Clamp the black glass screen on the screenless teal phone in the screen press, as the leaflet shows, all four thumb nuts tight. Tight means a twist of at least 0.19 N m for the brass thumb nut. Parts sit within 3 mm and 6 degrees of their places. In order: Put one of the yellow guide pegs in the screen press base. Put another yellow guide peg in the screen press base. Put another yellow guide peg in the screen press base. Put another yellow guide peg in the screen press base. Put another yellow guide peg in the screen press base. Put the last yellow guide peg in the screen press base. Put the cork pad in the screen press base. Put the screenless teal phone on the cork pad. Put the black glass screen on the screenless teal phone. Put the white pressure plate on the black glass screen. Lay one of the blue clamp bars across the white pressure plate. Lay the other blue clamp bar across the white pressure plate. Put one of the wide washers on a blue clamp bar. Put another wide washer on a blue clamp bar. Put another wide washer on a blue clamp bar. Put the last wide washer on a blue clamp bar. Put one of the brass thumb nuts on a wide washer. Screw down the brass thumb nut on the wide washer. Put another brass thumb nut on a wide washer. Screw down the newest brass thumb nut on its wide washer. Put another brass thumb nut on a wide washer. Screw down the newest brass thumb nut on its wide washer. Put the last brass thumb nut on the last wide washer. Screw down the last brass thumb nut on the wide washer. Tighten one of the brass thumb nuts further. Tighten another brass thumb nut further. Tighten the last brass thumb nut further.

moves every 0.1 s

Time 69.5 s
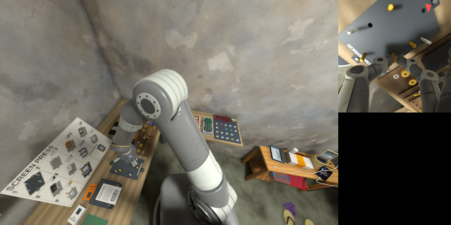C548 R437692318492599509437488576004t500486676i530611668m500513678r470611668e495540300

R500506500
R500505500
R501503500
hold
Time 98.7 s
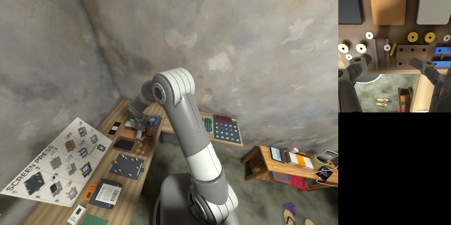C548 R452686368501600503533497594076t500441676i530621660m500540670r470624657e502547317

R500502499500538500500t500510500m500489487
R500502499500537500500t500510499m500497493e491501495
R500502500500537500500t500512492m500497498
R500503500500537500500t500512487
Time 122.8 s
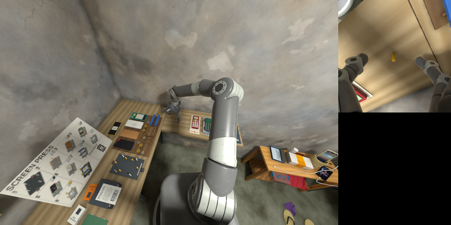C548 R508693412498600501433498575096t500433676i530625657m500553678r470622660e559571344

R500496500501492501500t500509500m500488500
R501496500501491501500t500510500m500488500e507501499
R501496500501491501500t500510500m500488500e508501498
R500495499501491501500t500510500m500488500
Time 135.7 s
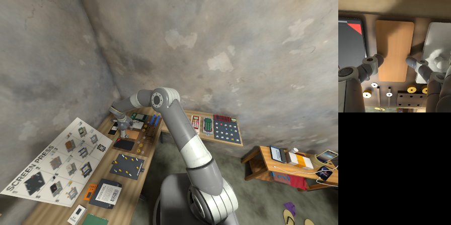C548 R417696373500600501521499598045t500465676i530612667m500534678r470612667e495577338

Ri500492505r500492505
Rr500492505
R500498500i500498501r500492505
R500494500i500496502r500492504
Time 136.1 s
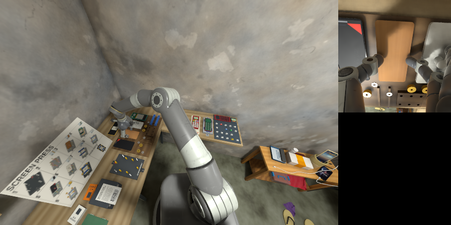C548 R417696373500600501521499598045t500465676i530606671m500534678r470602673e495577338

R501487500i500495503
R501474499e507487496
R501464495i500496502r500496502e509480492
R504462482e510472487
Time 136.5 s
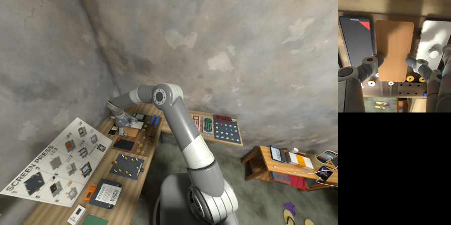C548 R418683371500600501521499598045t500465676i530600674m500534678r470597676e498571336

R505464467e512466482
R507472456i500498501e512466480
R509481450e511470480
R509489447e509474480
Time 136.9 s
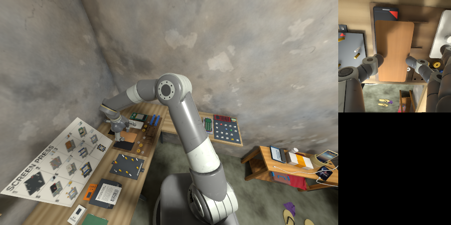C548 R421672351499600501521499598045t500465676i530598675m500534678r470595677e504556328

R509494445e506477480
R509500445e503481481
R509506446e501485482
R509513447e497490485
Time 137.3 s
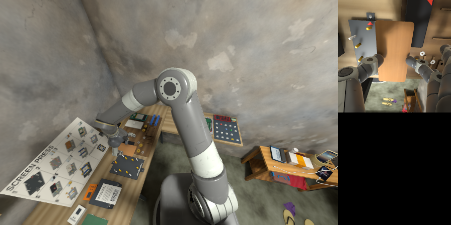C548 R425673327500600501521499598045t500465676i530598675m500534678r470595677e505547318

R508518450e493494489
R507523461e489500494
R505526473e487506499
R503523485e488508502
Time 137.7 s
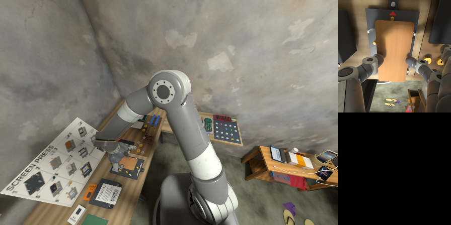C548 R428684311500600501521499598045t500465676i530598675m500534678r470595677e501546315

R501516494500500500500e492507503
R500508499
R500502500
hold
hold
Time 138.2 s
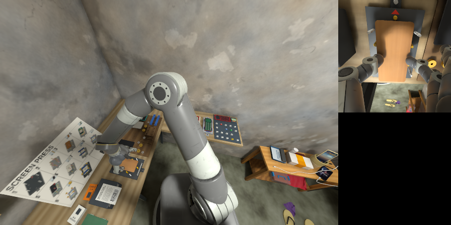C548 R428687311500600501521499598045t500465676i530598675m500534678r470595677e498548316

R501504500
R501508500500501501500
R500510500
R500510500
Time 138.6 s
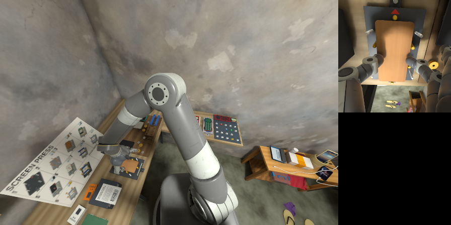C548 R428689311499600501522499598045t500465676i530598675m500534678r470595677e497549316

R500510500
R500511500
R500510500
R500509500
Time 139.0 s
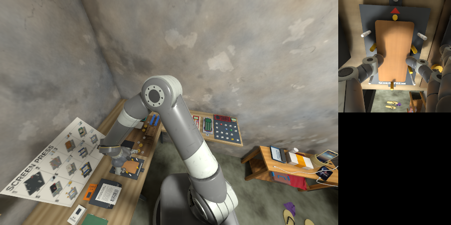C548 R428695310499600501522499597045t500465676i530598675m500534678r470595677e495552317

hold
R501501500
hold
hold
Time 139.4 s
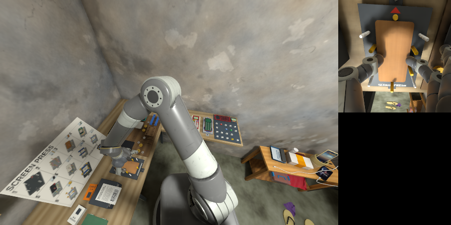C548 R428696310499600501522499598045t500465676i530598675m500534678r470595677e494553318

Ri500499500m500483495
R500499500t500507498i500506496m500488497r500508496
Rt500499499i500516491m500498499r500520488
Rt500494500i500516490m500505500r500521487
Rt500493500i500516489m500507500r500516489
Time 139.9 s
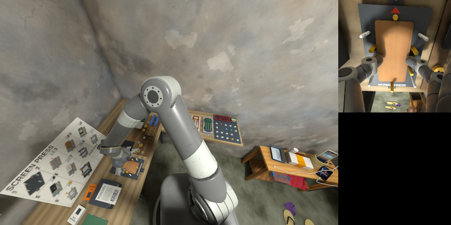C548 R428696310499600501522499598047t500464676i530612668m500534678r470610668e494552318

Ri500509493r500513490
Ri500509493m500503500r500509493
Ri500507494r500507495
R500499500i500505496m500501500
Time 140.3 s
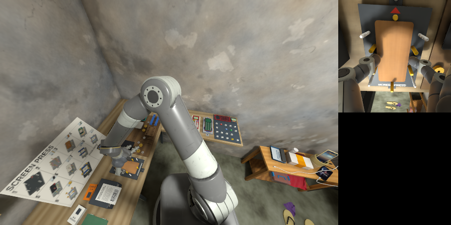C548 R428696310499600501522499598058t500458676i530620661m500540678r470624658e494552318

R500491500t500499500i500505496
R500482501
R501474505
R501470511
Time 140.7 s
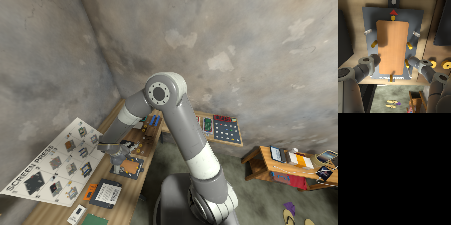C548 R429687312499600501522499597059t500458676i530624658m500540678r470625657e498548316

R500472527e520494506
R500477542
R500483552
R500488555
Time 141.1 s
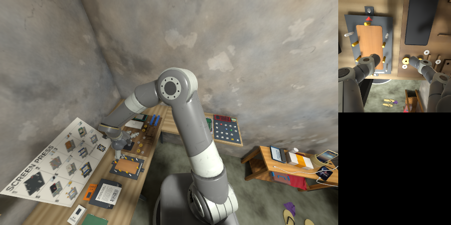C548 R428677331499600501522499598059t500458676i530624657m500540678r470625657e506547319

R500492555
R500494557500500499500
R500495556e503518520
R500497557
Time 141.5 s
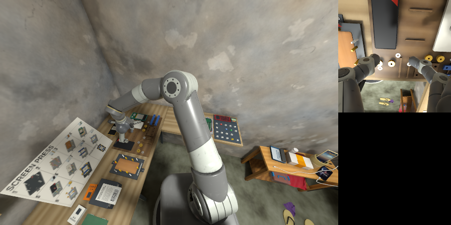C548 R428674356500600500522500598059t500458676i530624657m500540678r470625657e508554328

R501499557
R501500556
R500502556
R500504557e493530519
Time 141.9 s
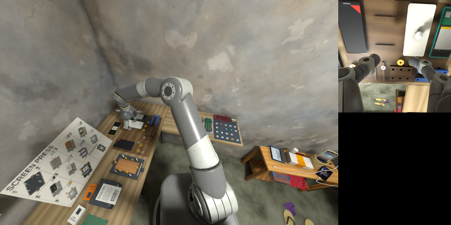C548 R428675379500600500522500598059t500458676i530624657m500540678r470625657e506564335

R500505556
R500507555
R499509552
R500512548
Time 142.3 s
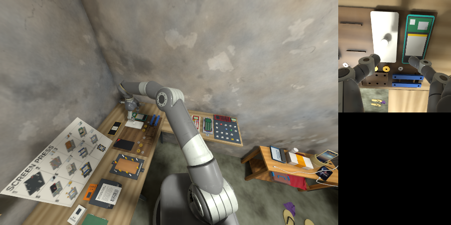C548 R427678403500600500522500598059t500458676i530624657m500540678r470625657e500580343

R500515542
R499517535
R499517525
R499516514
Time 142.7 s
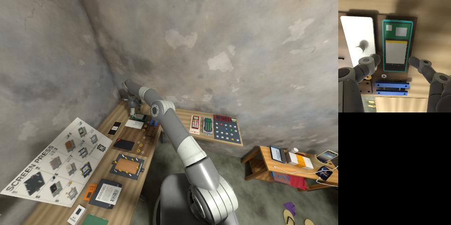C548 R428686419500600500522500598059t500458676i530625657m500540678r470625657e492600345

R500511507
hold
hold
hold
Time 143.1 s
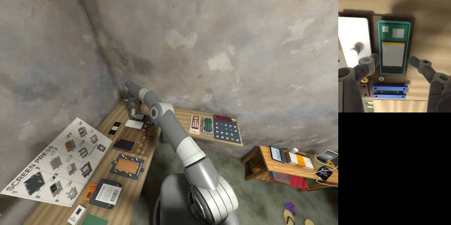C548 R427688420500600501522499598059t500458676i530624657m500540678r470625657e490604345

R500500500
R500505500
R501512499
R501516499
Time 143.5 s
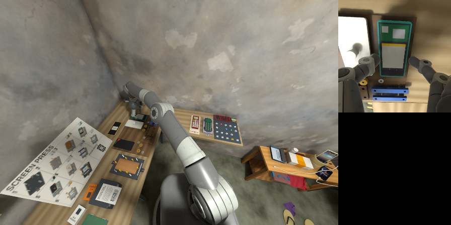C548 R428691420500600501522499598059t500458676i530624657m500540678r470625657e490605345

R501514500
R500510500t500508500m500492500
R500505500t500512500m500488500
Rt500512500m500488500
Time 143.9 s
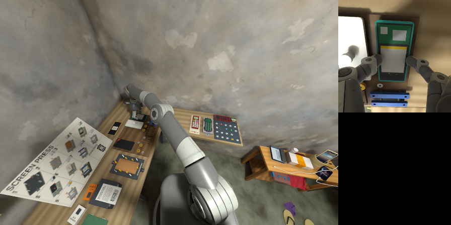C548 R428695420500600501522499598045t500464676i530624657m500533678r470625657e490607345

R500500500t500503499m500497499
R500501500t500506498i500497503m500490497r500497502
R500501500500499500500t500511496i500493506m500482494r500493506
Rt500513496i500493506m500479493r500493506
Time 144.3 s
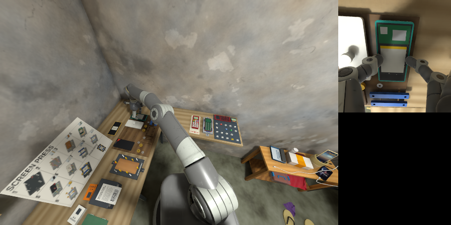C548 R428695420500600501521499598045t500465676i530622659m500533678r470622660e490607345

R500500500i500492506r500492506
Ri500492506r500492506
Ri500492506r500492506
Ri500492505r500492505
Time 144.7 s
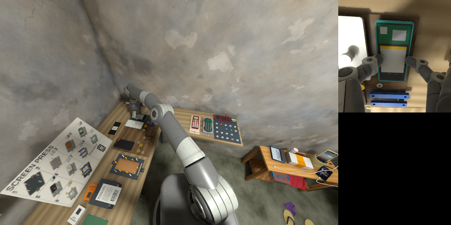C548 R428695420500600501521499598045t500465676i530611668m500533678r470611668e490607345

Ri500492505r500492505
Ri500493504r500493504
R500496500i500493504r500492504
R500490500
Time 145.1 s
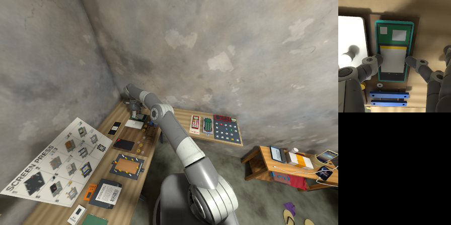C548 R428694420500600501521499598045t500465676i530602673m500533678r470602673e490607345

R500479499i500495503r500494503
R501465498i500496502r500494503
R501458492e510468499
R500461480
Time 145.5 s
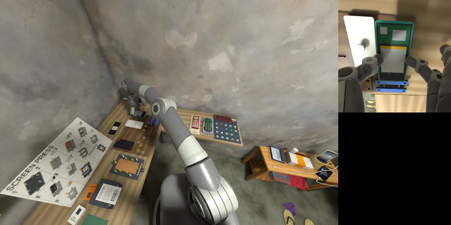C548 R428681418500600501521499598045t500465676i530598675m500533678r470596676e493597345

R500466472
R500472463i500499500
R501477455
R501482449
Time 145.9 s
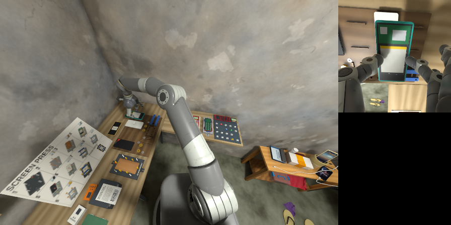C548 R428668400500600502521498598045t500465676i530596676m500533678r470595676e502575340

R500485444i500498501e518461483
R499489440e516465482
R500492439e512468480
R500495439e508471479
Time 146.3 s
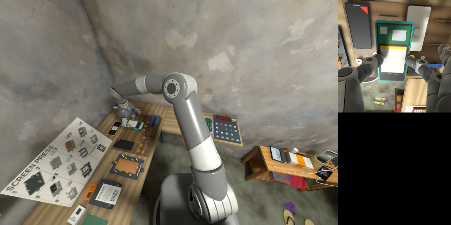C548 R428664373500600502521498598045t500465676i530595677m500533678r470595676e509558332

R500498439e505475479
R499501439e503479480
R500504439e501482480
R500508439e498485481
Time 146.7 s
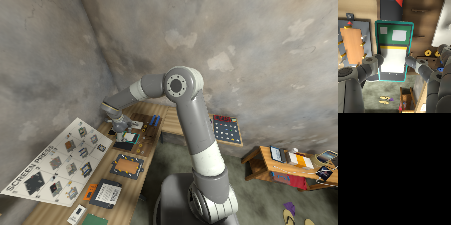C548 R428665349500600502521499598045t500465676i530595677m500533678r470595676e511547322

R500511441e495488483
R499515442e492492486
R500521443e488496489
R500527451e484501493
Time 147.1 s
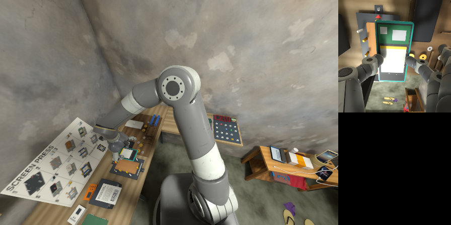C548 R428674320500600501521499598045t500465676i530595677m500533678r470595676e507543315

R500531462e481507498
R500529475e483510501
R500523488e487509503
R501514496e492507504
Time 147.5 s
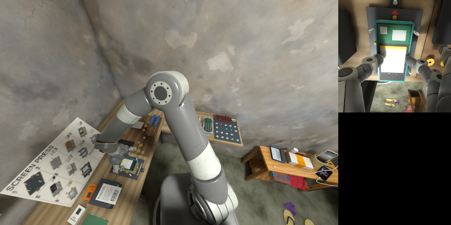C548 R428685311500600501521499598045t500465676i530595677m500533678r470595676e499547315

R500505499
hold
hold
R500503501
